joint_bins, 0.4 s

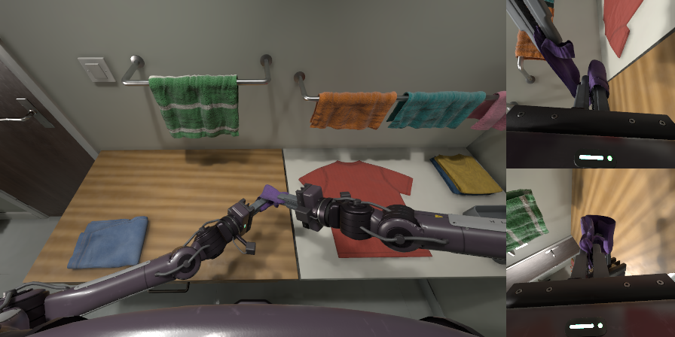R joints 80 71 -124 129 6 -14 -12, 427 -87 1024, 54 66 -53, -50 -25 -83, 6. L joints 13 41 -69 107 18 -5 123, 450 -34 967, 69 -70 -21, -17 12 -98, 4. Torso joints 850. Base. Head 0 52. Camera 129 -1 1554, 61 0 -79, 0 -100 0

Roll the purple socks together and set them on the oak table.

83 118 132 110 193 149 95 16 112 123 148 129 116 130 223 0 128 128 128 128 128 128
